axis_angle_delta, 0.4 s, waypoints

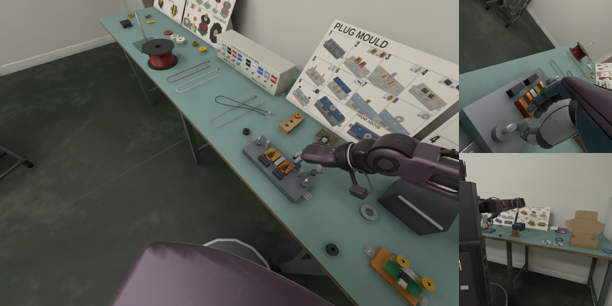R 415 -75 73, 6 4 -100, 23 97 5, 20, tips 13 23 105, 20 56 105, 6 56 105, -9 34 55, -18 33 49. Base. Camera 116 25 516, 50 22 -83, 40 -92 0

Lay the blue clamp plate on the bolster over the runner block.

position: 0.0 0.0 4.8; gripper: 2.1; thumb: 0.0 0.0 -0.1; index: 0.0 0.0 0.0; middle: 0.0 0.0 0.0; ring: 0.0 0.0 0.1; little: 0.0 0.0 0.0
base: 0.0 -0.1 0.0
